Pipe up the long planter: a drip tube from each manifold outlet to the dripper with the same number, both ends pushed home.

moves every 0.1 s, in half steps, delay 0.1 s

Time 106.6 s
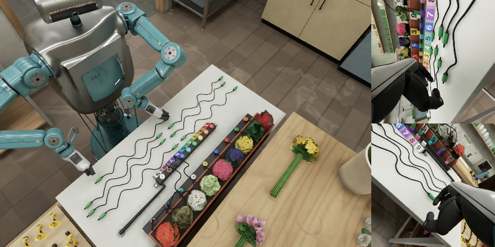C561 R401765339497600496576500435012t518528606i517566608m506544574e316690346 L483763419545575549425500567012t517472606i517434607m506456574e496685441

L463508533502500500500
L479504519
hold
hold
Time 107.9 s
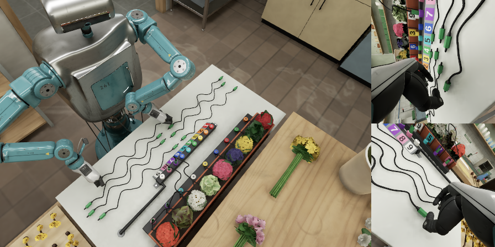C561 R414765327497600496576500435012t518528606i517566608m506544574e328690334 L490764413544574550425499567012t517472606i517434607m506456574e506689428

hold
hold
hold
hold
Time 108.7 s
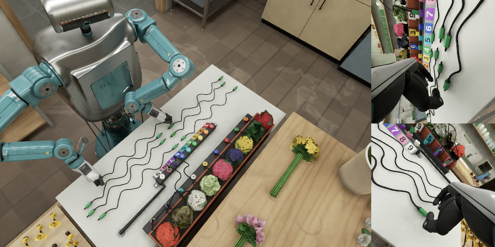C561 R413766328497600496576500435012t518528606i517566608m506544574e328691334 L489765414545574550425500567012t517472606i517434607m506456574e506689428

R506536511500502502500 L497538504
R503530507 L497532504500498500500
R502522502 L500522502
hold
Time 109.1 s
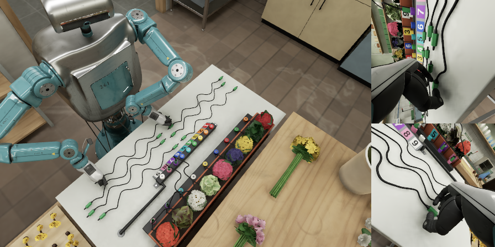C561 R414773330496600496575500434012t518528606i517566608m506544574e329700336 L488773415544574551425500566012t517472606i517434607m506456574e504695428

L500504500
R500500500
hold
Rt500502500i500497500 Lt501498500i500502500
Rt500504500i501495500 Lt501496500i500504500
Rt500504500i501495500
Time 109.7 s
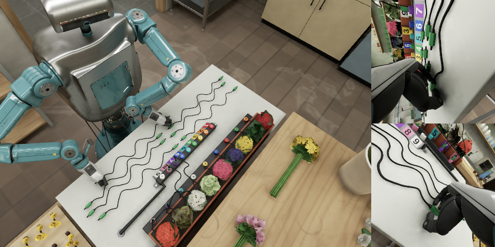C561 R414774330496600496575500434011t518528607i517565608m506544574e329701336 L488773415544574550425500566012t517472606i517434607m506456574e504696428

Rt500504500i501495500 Lt501496500i501505500
Ri500495500
Ri500495500 Li501505500
Rt500500498i500497498 Lt500498500
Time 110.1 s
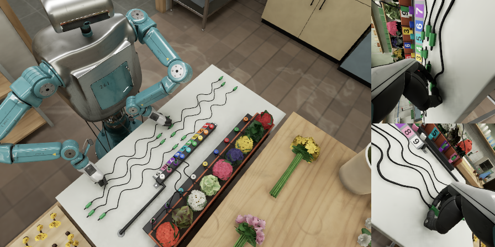C561 R414774330496600496575500434004t518533607i518560608m506544574e329701336 L488773414544574550425500566006t517468606i518437607m506456574e504696428

Rt501507495i502492494m500500497 Li500504500
Rt502514492i503487491 Lt501500500i500500501
Rt502515492i503487492m500500497 Lt501496498i501505498m500500499
Rt502516492i503485492m500500497 Lt502490494i502511494m500500497
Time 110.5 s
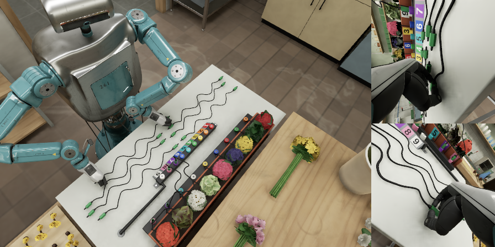C561 R414774330496600496575500434002t518534605i519557606m506544572e329701336 L488773414544574550425501566004t517467606i518439607m506456574e504696428

Rm500500497 Lt502485492i503515491
Rm500500497 Lt502486493i503514492m500500497
Rm500500497 Lt502486493i503515493m500500497
L498502502m500500497
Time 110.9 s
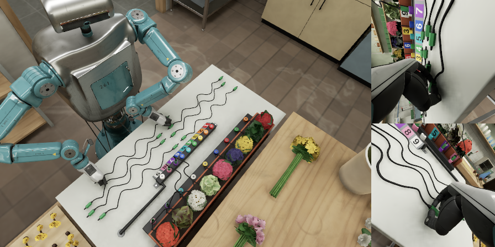C561 R414774330496600496575500434001t518534605i518557608m506544569e329701336 L488773414544574550425500566001t518464605i519441606m506456571e504696428

R500490500m500500497 L500492502m500500497
R500480500 L500482502i503514492m500500497
R500474498i503485490m500500497 L500472500t501488493i503513492m500500497
R500472498 L500470500t500492496i502509495m500500497
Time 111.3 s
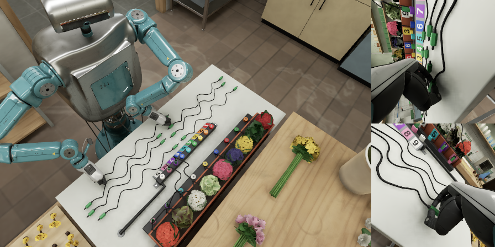C561 R414772331496600496575500434001t518535606i518557608m507544565e329699336 L488772415544574550425500566000t518464605i518442607m506456567e504695428

R500470500 L500472500t500496498i501506497m500500497e505474497
R500474500t501515492m500501499 L500476500e503478496
R500486500 L500484500t500495497m500499498
R500496500 Lt500492497i501507497
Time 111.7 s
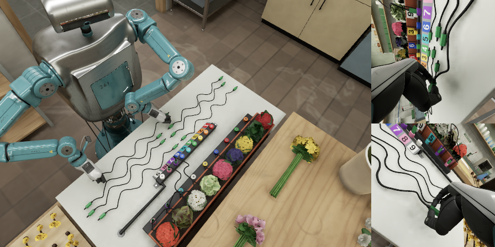C561 R414766330496600496575500434001t518535606i519557608m507544563e329695335 L488766415544574550425500566001t518465606i518442607m506456564e505690428

hold
hold
hold
hold
L498502500
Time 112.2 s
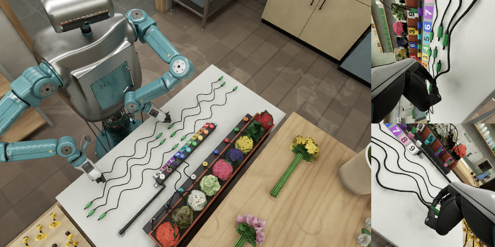C561 R414766330496600496575500434001t518535606i519557608m507545563e329694335 L488765415544574551425500566001t518465606i518442608m506455562e506690428

hold
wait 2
L500498500
L500486500t501489494i502511494
L500474500
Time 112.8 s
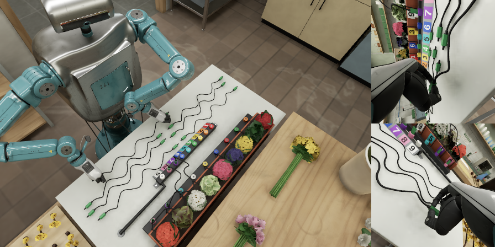C561 R414766330496600496575500434001t518535606i519557608m507545563e329694335 L488765415544574551425500566001t518465606i518442608m506455562e505690428

L500480500t501488494i502512494
L502492500
hold
L500500500
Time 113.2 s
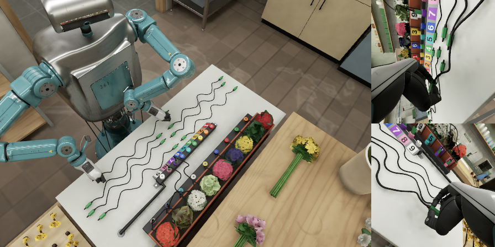C561 R414766330496600496575500434001t518535606i519557608m507545563e329694335 L488762415544574550425500566001t518465606i518442608m506455562e506688428

hold
hold
hold
R505480497503502496500 L512490486494498501500
R510458489507502493500 L525478467490496502500
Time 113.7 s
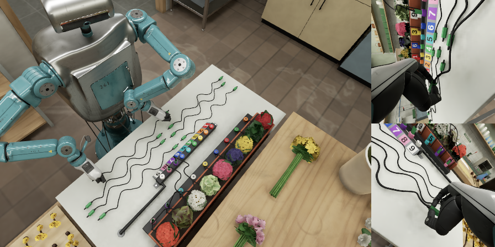C561 R414765330497600496575500434001t518535606i519557608m507545563e329694335 L488761414544574550425500566001t518465606i518442608m506455562e506688428

R519434483514500488500 L540466448483494503500
R526420476519500483500 L551458433477494505500
R533420471522502477500 L556452426471492506500e526448526
R536430465526502474500 L554452423467488507500
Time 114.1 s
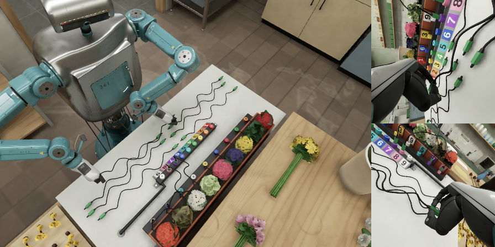C561 R419751327507600507574500433001t518535606i519557608m507545563e328683333 L497754402540582541422507562001t518465606i518442608m506455562e511681432

R538444463529502472500 L546458426464488509500
R540456464529502472500 L537464433464488509500t501487493i503513492
R540468464528502474500 L532470438462488508500t501484491i503515490
R540476464526502474500 L527474443462488508500t501487493i503513492
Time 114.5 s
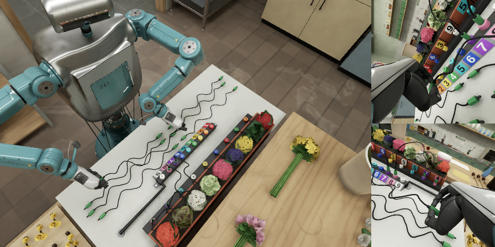C561 R428739320526593526573499432001t518535606i519557608m507545563e327677333 L506746386531592522416516551001t518465606i518442608m506455562e515674437

R540482464527504472500 L522478447462488508500t501484491i503515490e507498509
R540486466529504472500 L520482450463488506500t501487493i503513492e505500507
R538492465529502472500 L518484452463488506500e505506507
R540494466527502472500 L515484454464488509500
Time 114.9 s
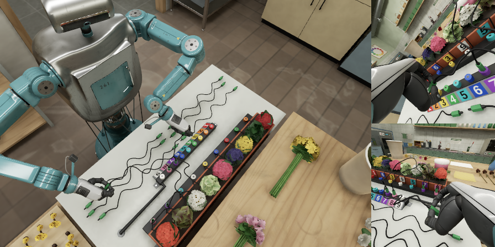C561 R437735313544578543572498430001t518535606i519557608m507545563e330687332 L511741374525597498410523538001t517465606i518442608m506455562e517674439

R540494466527502472500 L515486454464486509500t501489494i502512493
R539494468528502474500 L513486453462486508500
R539496468528502474500 L513488455462488508500t501486492i503514491
R541496468526502474500 L515488456462488508500t502483490i504516489
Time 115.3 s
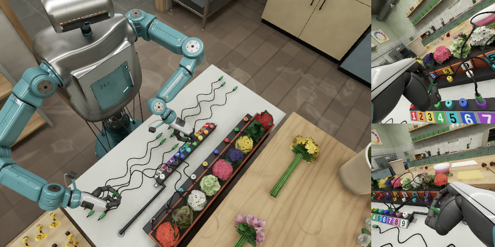C561 R446733306559557557570498429001t518535606i519557608m507545563e337702332 L513738363520595474406525522001t517465606i518442608m506455562e517677440

R542496466526502474500 L515488454463488506500t502481489i504518488e495516493
R542496466526502474500 L513486453463488506500t501485491i503515490
R541496468526504474500 L513488453464488509500t501489494i503512493
R539496470526504476500 L513488453464488509500
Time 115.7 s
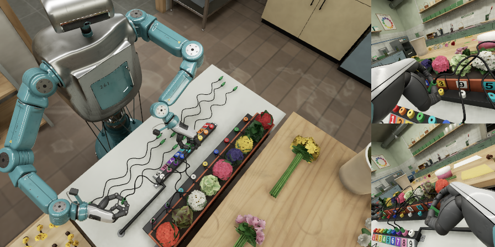C561 R455731299568533565569499428001t518535606i519557608m507545563e350716333 L517735352518586451403524506001t517464606i519442608m506455562e517681439

R534496475521502479500 L513488453462488508500t502487493i500514491
R525498482517502482500 L511488453462488508500t503484492i495514491e485544490
R514500490 L511490453462486508500t505482490i496516489e481560491
L511494453463486506500t505480487i500520485e473568490
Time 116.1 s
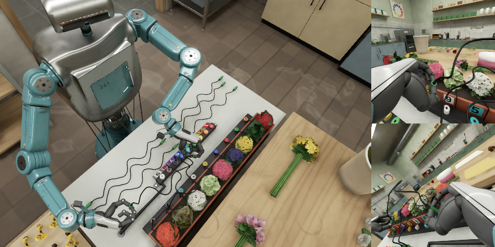C561 R462729294573512568568500427001t518535606i519557608m507545563e363723334 L519732341518571432402516491000t515464606i522442608m506455562e514688437

R500500500500500500500 L513506453465488507500t506477485i503522482e465572489
L511522457467490507500t506476483i505523481e459572488
L509546471475492504500t505476484e457572491
L504564484486494502500t504475483i505524482e460562496
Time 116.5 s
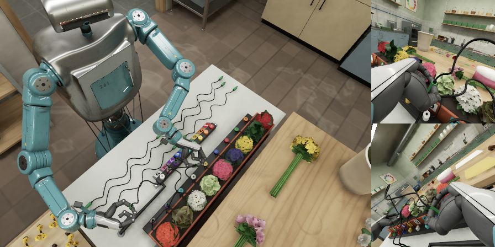C561 R462729294573512568568500427001t518535606i519557608m507545563e365723334 L522734331521554418402507480000t518464606i518442608m506455562e507703434

Rt503514492i503484489 L501572494e464554500
L498570498t503476484i505522484e467546501
L500562500t502480488i504519487m500499499e474532500
L500550500t501484491i503516490m500499498e480518499
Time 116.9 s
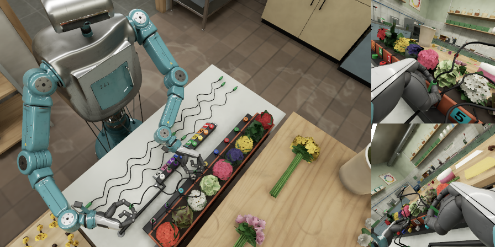C561 R462730294573512567568500427001t520534606i519557608m507545563e364723334 L522748330522550417403506478000t518463606i519442608m506455562e499715434

L500530500t501488494i502513493
Lm501500500
Lm500500501
hold
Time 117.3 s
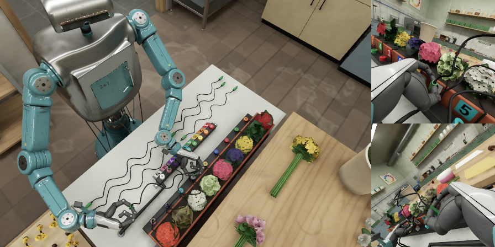C561 R462729294573512567568500427001t520534606i519556608m507545563e364723334 L522754330522550416403506478000t517464606i523443608m507454561e496717433

hold
hold
hold
L500498500
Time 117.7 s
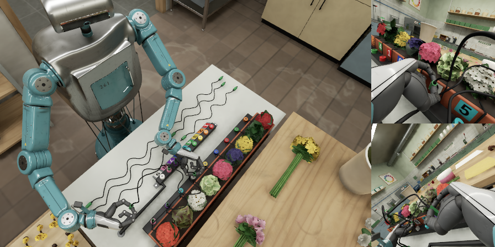C561 R462729294573512567568500427001t520534606i519556608m507545563e364723334 L522754330522550416403506478000t516464606i524443608m506454562e496717433

hold
hold
Rt500515492
hold
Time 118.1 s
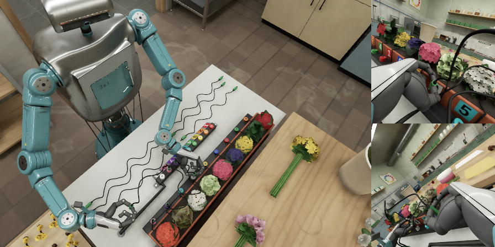C561 R462729294573512567568500427001t520534606i519556608m507545563e364723334 L522753330522550417403506478000t516464606i524443608m506454562e496717433

hold
hold
hold
hold
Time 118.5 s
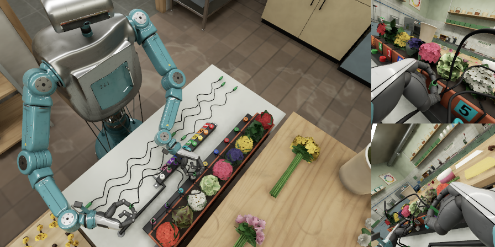C561 R462729294573512567568500427001t519534606i519557608m507545563e364723334 L522753330522550417403506478000t516464606i524443608m506454562e496717433

hold
hold
L500500500499500506500
L500502500500500512500
L500502502499502518500
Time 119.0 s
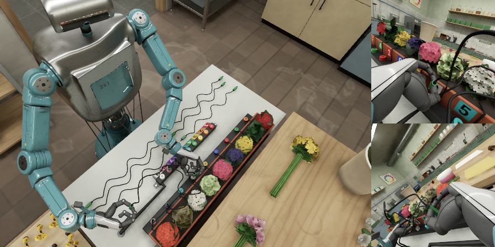C561 R462729294573512567568500427001t519534606i519557608m507545563e364723334 L522753330521551416403503478000t516464606i524443608m506454562e497717434

L500502502500502524500t503489494i497511493m500501501
L500504500500500528500
L500504500500500526500
L498502500501500520500
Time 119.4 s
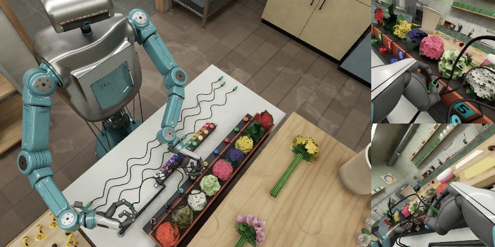C561 R462729294573512567568500427001t519534606i519557608m507545563e364723334 L522754330511553416403486478000t516464606i523443608m506455563e499717435

L500504500500500516500t503488493i498512492
L500504500t503489494i498511493
L500508500t503488494i498512493
L500512498
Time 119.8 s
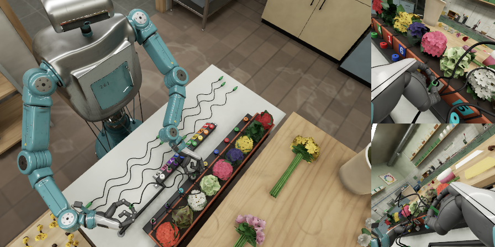C561 R462729294573512567568500427001t519534606i519557608m507545563e364723334 L521755330506554416405477478000t516464606i521442608m506455563e500717436

L500514500t502489494i501512493
L500512500502500500500
L500512500
L500516500t501486493i503514492
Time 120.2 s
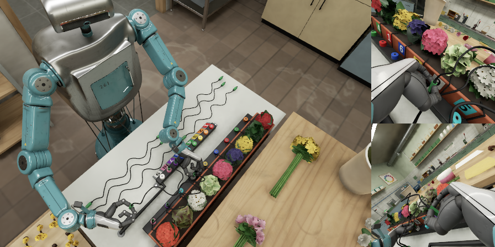C561 R462729294573512567568500427001t519534606i519557608m507545563e364723334 L522757330506554416405477478001t518465606i518442608m506455563e499717436

L500520502t501484491i503515490
L498522502t501482490i504517489
L498522502t501480488i504519487
L497522504t501478487i504521486
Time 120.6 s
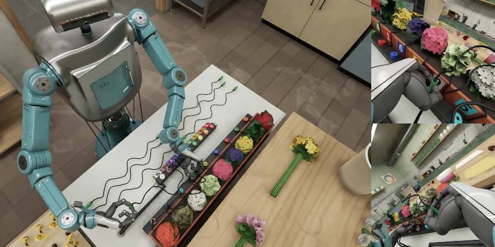C561 R462729294573512567568500427001t519534606i519557608m507545563e364723334 L522758330506554416405477479000t520464605i519443607m506455563e498718435

Lt501477485i505521485
L504506503500500500500t501477486
Rt499515492
hold
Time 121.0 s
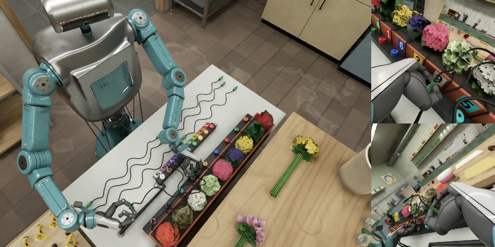C561 R462729294573512567568500427001t519534606i519557608m507545563e364723334 L521760330505554416405476479000t520464605i519443607m506455563e498718436

hold
L504492501e508492499
L502480500500500498500e512488502
L502472500499500494500e510490502
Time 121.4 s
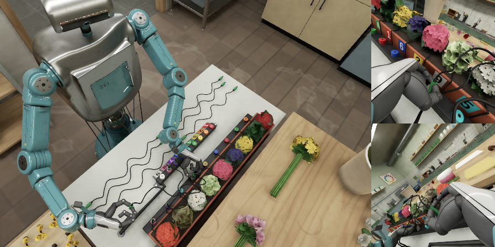C561 R462730294573512567568500427002t518534606i518557608m507545563e364723334 L521759330505555416405477479000t520464606i518443608m506455563e498718436

L498472498498500488500t500481489i504519488m500500499
L500480498496502475500t500484492i504516491m500499498
L501486496495502467500t499488494i502512493
L501492496496502463500t499489494i502511493e484516498
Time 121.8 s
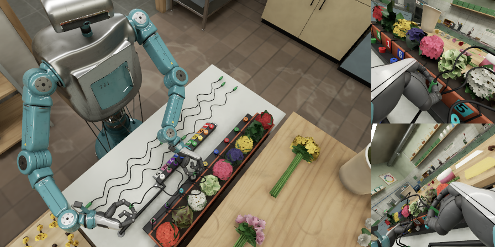C561 R462729294573512567568500427002t518534606i518557608m507545563e364723334 L522754330512552415403489480000t519464606i518442608m506455561e499717436

L501492496496502463500t500489494m500500501e480518497
L502498498496502463500t501487493i503513492
L502500498495502467500t501489494i503512493
R500500500 L502508498498502475500
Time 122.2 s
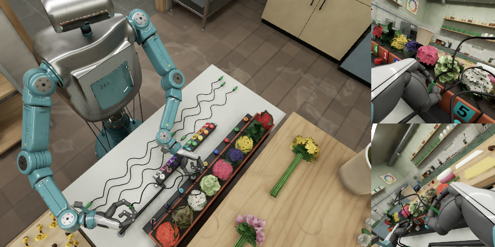C561 R462729294573512567568500427002t518534606i518557608m507545563e364723334 L523752329524545414403515481001t518464606i518442608m506454562e496720435

L502514498498500486500
L500512500499500494500i497511494
L498504500
hold
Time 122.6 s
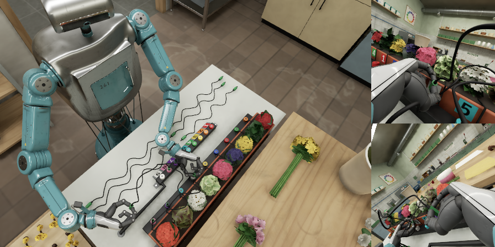C561 R462729294573512567568500427002t518534606i518557608m507545563e364723334 L523754329527541413405524482000t517464606i523443608m506454562e493721434

hold
hold
hold
hold
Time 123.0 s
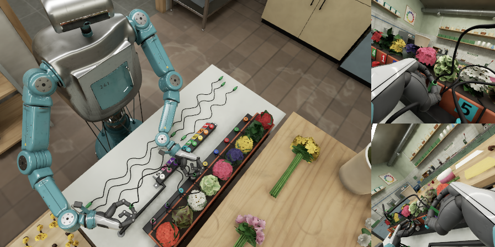C561 R462729294573512567568500427002t518534606i518557608m507545563e364723334 L523754329527541413405524482001t517464606i520442609m506454562e493721434

hold
hold
hold
hold
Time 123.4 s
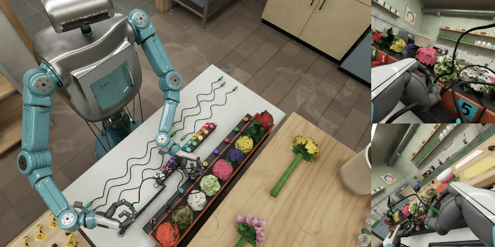C561 R462729294573512567568500427002t518534606i518557608m507545563e364723334 L523754329527541413405524482001t517464606i520442609m506454562e493721434

hold
hold
hold
hold
L500502500499498506500
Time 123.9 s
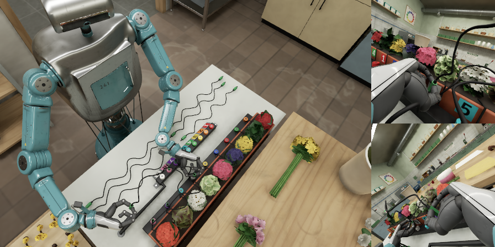C561 R462729294573512567568500427002t518534606i518557608m507545563e364723334 L523754329527541413405524482001t517464606i520442609m506454562e493721434

L500502502496498514500t502490495i501511494m500501501
L498502502494496523500i501510494
L500502502494496527500t501491496
L498500502496498526500
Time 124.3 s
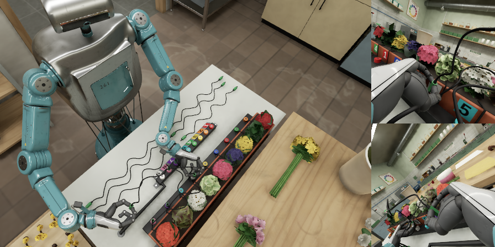C561 R462729294573512567568500427002t518534606i518557608m507545563e364723334 L523754329525542412403514479001t518464606i519442609m506455563e493721434

L500500502497498520500i501509495
L500504502
L500508502
L500510500500500500500
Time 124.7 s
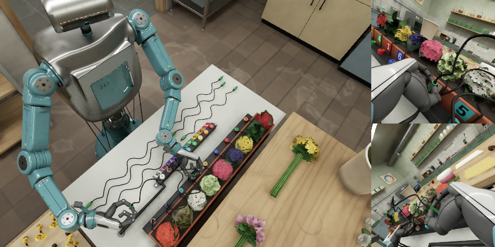C561 R462729294573512567568500427002t518534606i518557608m507545563e364723334 L522755329520542412402500478001t517464606i520442609m506455563e494722436

L500512500e488510500
L500514500504500501500
L500512502506500501500
L502514502508500503500
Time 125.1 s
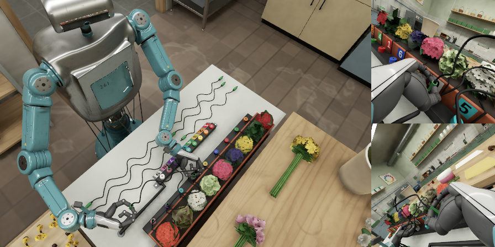C561 R462729294573512567568500427002t518534606i518557608m507545563e364723334 L522757329520543412402500478001t517464606i520442609m506455563e493723436

L501518504510500504500t501489494i501511493
L499520504510500502500t501487493i501513492
L499522504508498501500t501485492i502514491
Lt501484491i501515491e501496496
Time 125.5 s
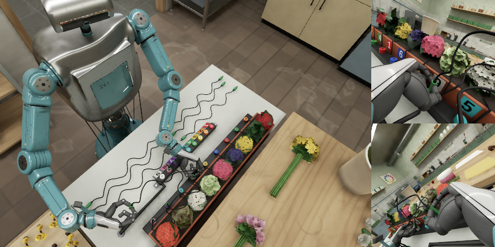C561 R462729294573512567568500427002t518534606i518557608m507545563e364723334 L522759330519548415402500478001t519464606i520442608m506455563e492723435

Lt500483490i499516490
L502516502
hold
hold
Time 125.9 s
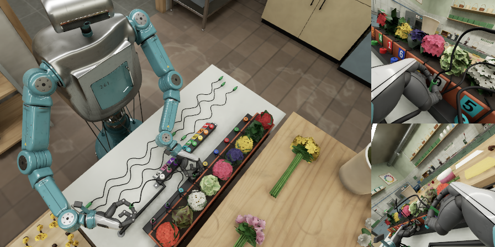C561 R462729294573512567568500427002t518534606i518557608m507545563e364723334 L523759330520549415403500477000t520464606i519442608m506455563e493722434

hold
hold
L500510502t500484491
L500506500500500500500t499490495i501510494m500501503
Lt498500499i499500498m500502507e501494496
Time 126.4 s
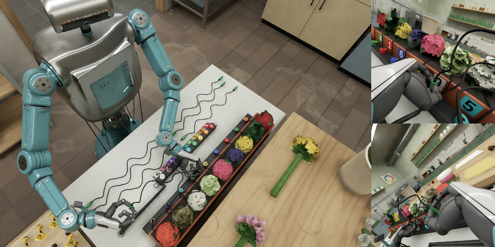C561 R462729294573512567568500427002t518534606i518557608m507545563e364723334 L523759330520550415403500477000t520464606i519442608m506455563e493722434

L500504500t498506502i499495500m500501507
L502496502i499494500m500500506
L502486502t498506502i499495501m500499505
L500474502t499502499i499498500m500500504
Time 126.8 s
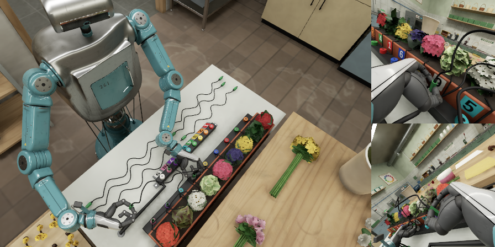C561 R462729294573512567568500427002t518534606i518557608m507545563e364723334 L523758330520550415403500477007t518469607i518437608m506457571e494721434

L500476502502500500500t500500499m500500502
L500484502i500501500m500500501
hold
L500500500
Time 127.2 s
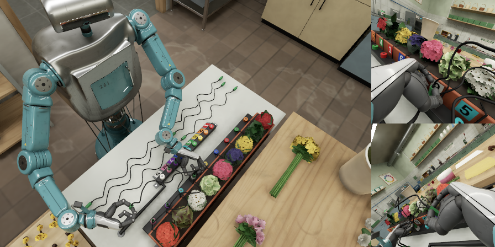C561 R462729294573512567568500427002t518534606i518557608m507545563e364723334 L523754330520550416403500477009t517470606i518436608m506457574e496720435

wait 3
L502500500t500495500i501505500
L504500501498502500500
Lt500496500i501505500
Lt500498500i500505500
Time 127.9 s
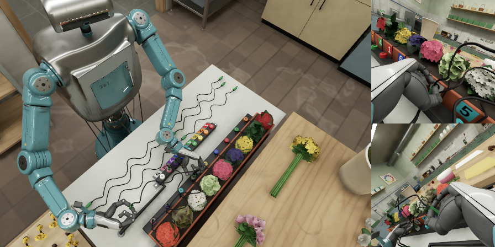C561 R462729294573512567568500427002t518534606i518557608m507545563e364723334 L523754330519550415402500478003t517466607i518440608m506457574e496720436

Li500505500
Lt500498500i500505500
L498506500t500498500i501505500
L496512499t500502500i500503500
